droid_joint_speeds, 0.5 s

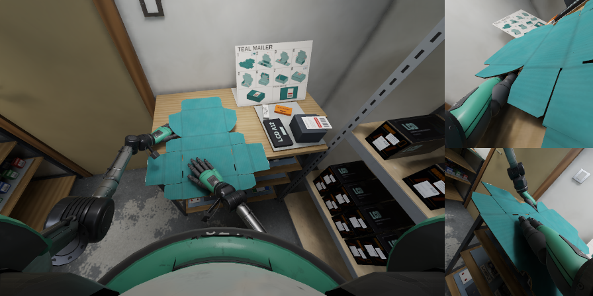R joints -12 3 -33 93 9 -22 -17, 357 80 770, 29 24 -93, 71 60 38, 32, tips 55 104 74, 27 145 95, 4 157 97, -18 148 94, -40 123 85. L joints 25 17 -4 48 84 -43 -85, 586 246 780, 32 -24 -92, -73 55 -40, 30, tips 56 -104 74, 27 -143 97, 4 -153 102, -18 -145 98, -39 -120 89. Torso joints 361. Base. Head 0 53. Camera 84 -1 1409, 59 0 -81, 0 -100 0

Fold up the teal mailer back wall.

[-0.02, 0.00, 0.00, -0.01, -0.01, 0.06, 0.00, 0.83, 0.000, 0.000, 0.000, 0.001, -0.002, 0.002, 0.000, -0.006, 0.005, 0.002, -0.006, 0.007, 0.000, 0.000, -0.002, -0.10, 0.10, -0.08, 0.26, -0.09, -0.13, 0.19, 0.69, 0.000, 0.000, 0.000, 0.000, 0.001, 0.002, 0.000, 0.000, 0.000, 0.000, 0.000, 0.000, 0.000, 0.000, 0.000, 0.000, 0.000, 0.000, 0.000, 0.00, 0.00]
